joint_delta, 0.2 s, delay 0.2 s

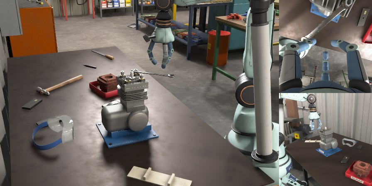R joints -6 -14 107 -1 76 66, 327 33 286, 3 0 -100, 52 -86 1, 43, tips 0 -37 147, 23 13 147, -22 13 147. Torso joints 207. Base. Camera -22 1242 711, 32 -86 -41, -94 -34 0

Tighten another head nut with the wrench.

R466538459491481116476t500517496i485491494m515491493 B500500500
